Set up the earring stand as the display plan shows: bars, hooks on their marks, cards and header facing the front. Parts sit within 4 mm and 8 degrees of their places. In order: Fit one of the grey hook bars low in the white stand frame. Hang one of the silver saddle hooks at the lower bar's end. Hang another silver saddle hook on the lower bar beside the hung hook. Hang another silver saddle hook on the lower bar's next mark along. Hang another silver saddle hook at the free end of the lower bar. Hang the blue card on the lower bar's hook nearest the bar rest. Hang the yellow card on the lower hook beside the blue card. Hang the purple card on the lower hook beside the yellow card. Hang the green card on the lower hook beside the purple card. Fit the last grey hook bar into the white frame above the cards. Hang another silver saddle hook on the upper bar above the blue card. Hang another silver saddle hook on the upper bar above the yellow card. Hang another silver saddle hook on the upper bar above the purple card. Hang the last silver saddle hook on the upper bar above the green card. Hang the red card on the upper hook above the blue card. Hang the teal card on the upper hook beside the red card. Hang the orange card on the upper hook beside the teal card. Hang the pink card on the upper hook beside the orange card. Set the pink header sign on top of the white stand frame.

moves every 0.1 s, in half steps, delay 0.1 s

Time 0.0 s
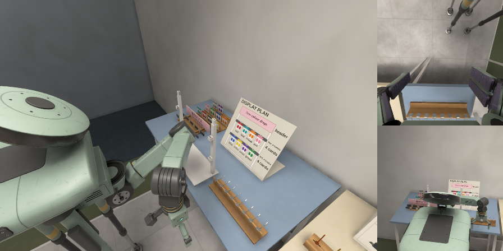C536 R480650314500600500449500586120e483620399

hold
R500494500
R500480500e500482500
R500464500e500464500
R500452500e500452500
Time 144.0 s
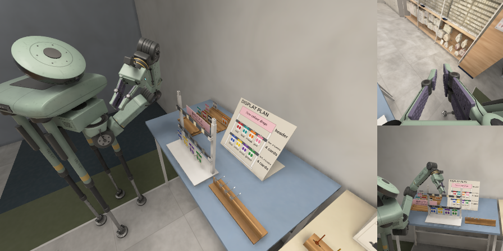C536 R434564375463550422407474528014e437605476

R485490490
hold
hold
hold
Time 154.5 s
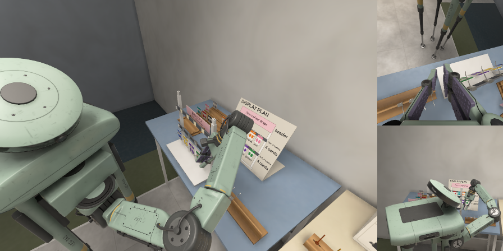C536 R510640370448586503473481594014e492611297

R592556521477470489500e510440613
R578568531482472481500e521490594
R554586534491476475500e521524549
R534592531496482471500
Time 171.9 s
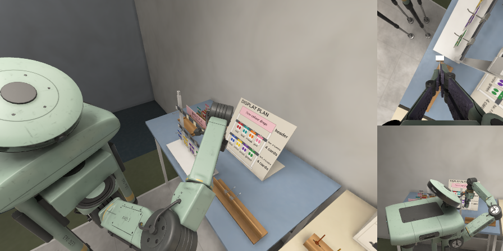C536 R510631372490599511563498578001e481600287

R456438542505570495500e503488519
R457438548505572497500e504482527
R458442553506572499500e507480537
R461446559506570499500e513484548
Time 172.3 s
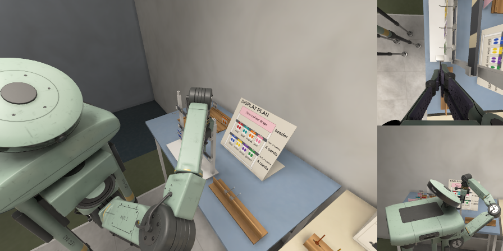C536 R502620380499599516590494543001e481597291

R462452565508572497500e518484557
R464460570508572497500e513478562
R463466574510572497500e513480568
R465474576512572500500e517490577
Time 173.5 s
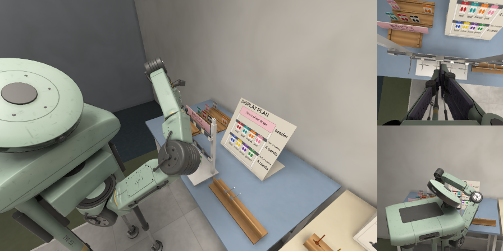C536 R481607424530594517553499415001e486589336

R505524507502504500500e508512503
R506518503
R502506500
hold
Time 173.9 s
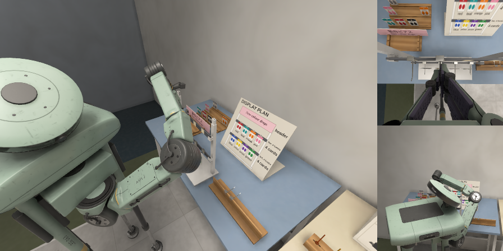C536 R481611426531594517550500413001e487591337

hold
hold
R500502500502500500500
R500506500504502501500
R502508500
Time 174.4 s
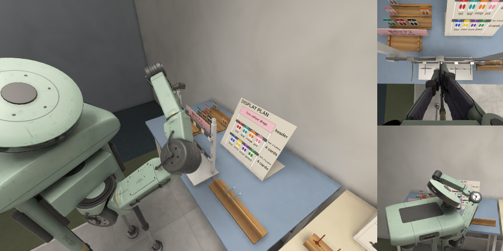C536 R481611426531593519549501413001e488591336

R502508500502500502500
R502508502
R502508502
R502508502
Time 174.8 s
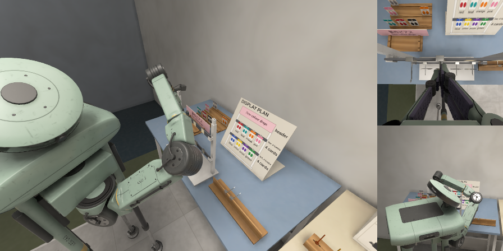C536 R482613426530594519549502413001e489592335

R502508500
R502508500
R500508500
R498510500
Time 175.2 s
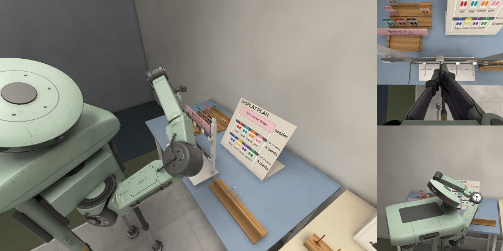C536 R482615426530594519549502413001e489593335

R498512500
R500512500
R500510500
R498508498
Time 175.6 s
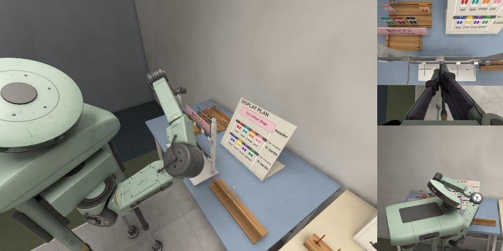C536 R482617426530594519549502413001e490593335

hold
hold
hold
R498500500500500500510
R498500500500500500508
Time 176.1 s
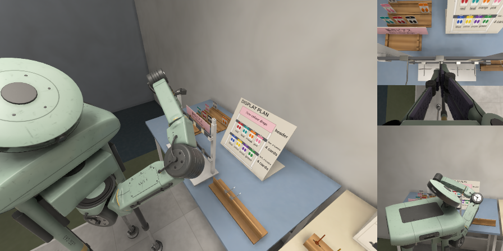C536 R482618426530594519549502413001e490594334

hold
hold
hold
hold
R498494498
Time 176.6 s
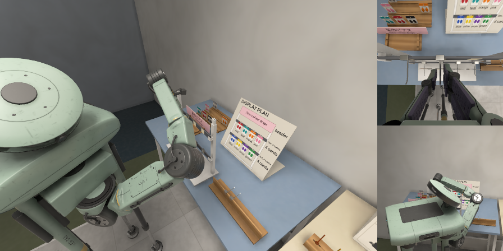C536 R481618426530594519549502413014e490594334

R495480495
R489464492
R483448490
R486450486498498500500e488482502
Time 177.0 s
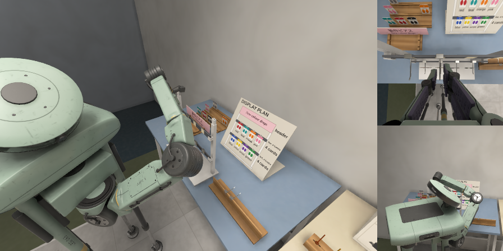C536 R480613425530594519549502413014e489592334

R493462481498492500500
R507488467496480499500
R524512443494464499500
R537532422490450499500
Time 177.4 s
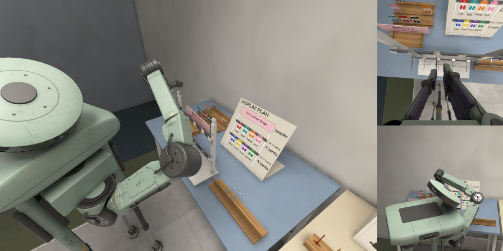C536 R480607418527594521561500421014e489593329

R547546414490440497500e535572410
R549552412488434496500e522568398
R551554412488432496500e502552387
R548554416486430496500e489542391
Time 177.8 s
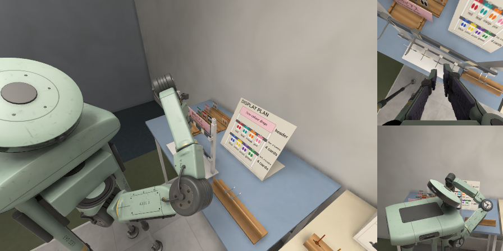C536 R490618399520595525589493456014e494606308

R543550421487428494500e483536407
R540546429487426494500e477526418
R537540437488426496500e477522432
R532534442488426498500e479514449
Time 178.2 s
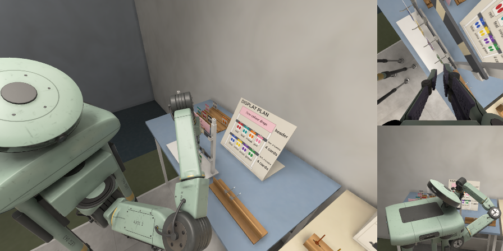C536 R498626386512596525599488500014e491612294

R530530446488428500500e481508461
R529530450488430502500e478492469
R531528452487432504500e483492477
R531526452489432507500e488492486
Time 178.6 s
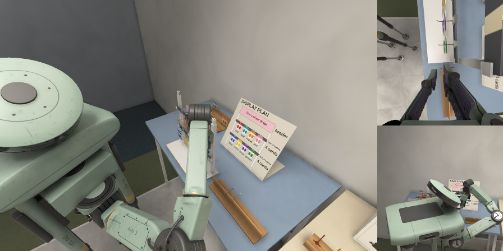C536 R504633375499598520587491549014e487613285

R533526452490432511500e493492495
R537524455492432513500e497490504
R540520461494434513500e502484514
R541516465496434514500e507482523
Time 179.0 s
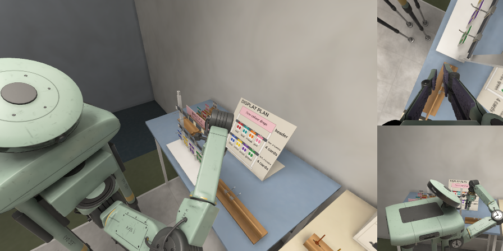C536 R512638365482598509550501587014e485611284

R545512470496432514500e516490533
R549508479498430514500e522492546
R554504487500430512500e515470555
R557506494500430512500e507450566
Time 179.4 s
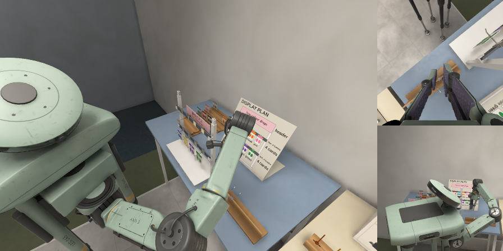C536 R523640360471596496503505600014e489608293

R558512502503432510500e506448574
R555532508503438510500e515476569
R549556511503448508500e525512552
R537580511501462504500e528536530
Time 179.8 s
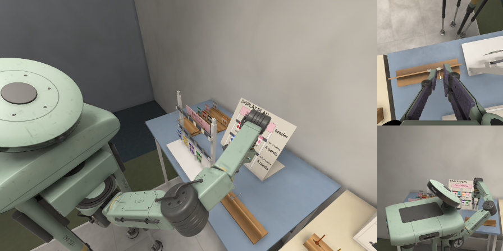C536 R534646361466593484460501592014e492603306

R523596507502476502500e523546507
R510590503
R504566503
R502536502500498498500
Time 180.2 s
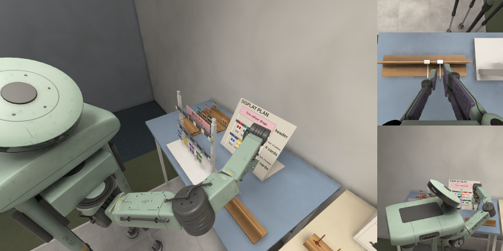C536 R537663362467592481451500587014e496611307

R500514502
hold
hold
hold
hold
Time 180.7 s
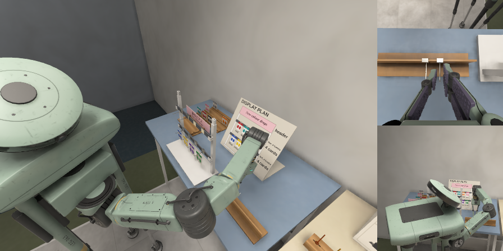C536 R537665362468593481450500587014e496612306

R500506500
R500516498
R500530498500498500500
R500538500
R500534500
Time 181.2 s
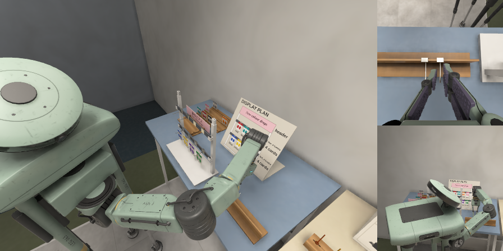C536 R537669362468593481449500586014e497615306

R500524500
hold
hold
R500500500
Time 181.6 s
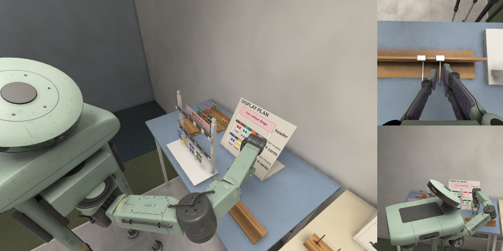C536 R537674362468593481449500586014e497616305

R500500500500500500486
hold
hold
hold
hold
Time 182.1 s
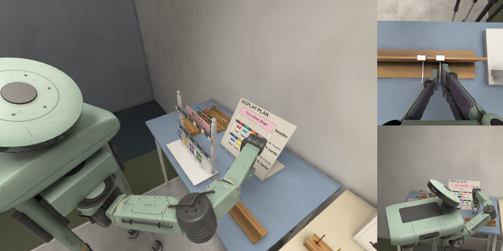C536 R537674362468593481449500586002e497616305

hold
hold
hold
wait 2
R500488500
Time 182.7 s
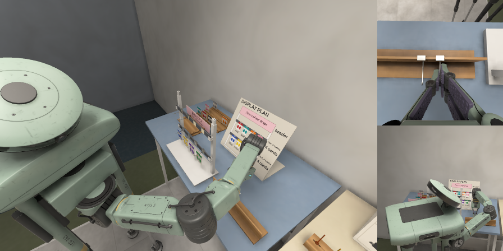C536 R537674362468593481449500586001e497616305

R500474500
R500458500
R498450500500502500500
R492446501499514496500e484464496
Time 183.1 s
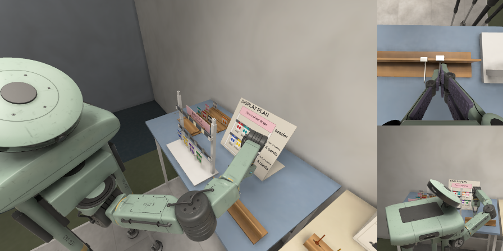C536 R537666362468593481450500586001e496613306

R484446502499528492500
R473446502500544486500
R465446503500558484500
R459448506498564484500e460460454
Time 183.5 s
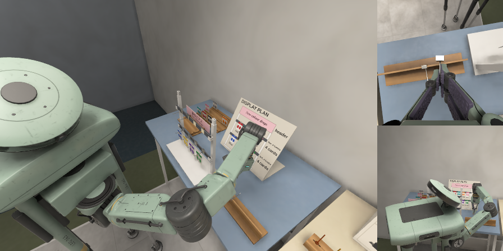C536 R533657362472595488471504596001e492606302

R458450510498566484500e470484453
R458450512500568486500e476496456
R458448512500570488500e477498460
R457444516499570490500e480496469
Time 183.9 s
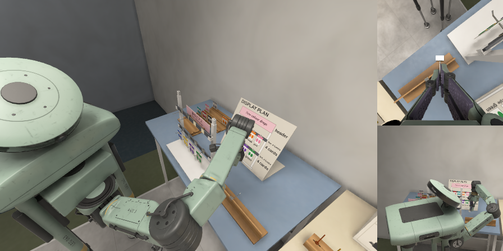C536 R523645364481598500525505597001e484601291

R457442520499570490500e481490477
R456440524501570490500e486494484
R454438526501570492500e491496491
R456438528503570494500e496494499
